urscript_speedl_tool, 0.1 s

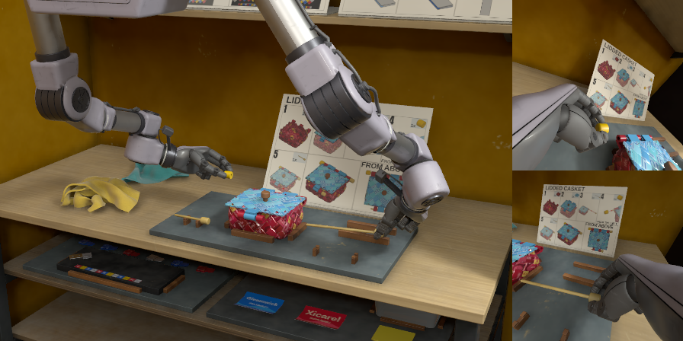R 269 611 1403, -46 85 24, 46 0 89, 11, tips 15 33 125, 21 59 126, 5 59 125, -12 42 57, -28 39 52. L -83 572 1693, 81 42 -40, -45 0 -89, 13, tips 15 -31 125, 22 -59 125, 5 -59 126, -11 -41 61, -27 -39 55. Base. Camera 1484, 0 32 95, 100 1 0

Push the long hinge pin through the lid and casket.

speedl(in_tool([0.043, 0.225, 0.008, -0.04, 0.11, 0.04]), a=5) # right
rq_move(255) # right
set_thumb([0.000, 0.000, 0.000]) # right
set_index([0.000, 0.000, 0.000]) # right
set_middle([0.000, 0.000, 0.000]) # right
set_ring([-0.002, 0.013, -0.011]) # right
set_little([-0.003, 0.012, -0.012]) # right
speedl(in_tool([0.000, 0.000, 0.000, 0.00, 0.00, 0.00]), a=5) # left
rq_move(255) # left
set_thumb([0.000, 0.000, 0.000]) # left
set_index([0.000, 0.000, 0.000]) # left
set_middle([0.000, 0.000, 0.000]) # left
set_ring([0.000, 0.000, 0.000]) # left
set_little([0.000, 0.000, 0.000]) # left
set_base([0.000, 0.000, 0.00])
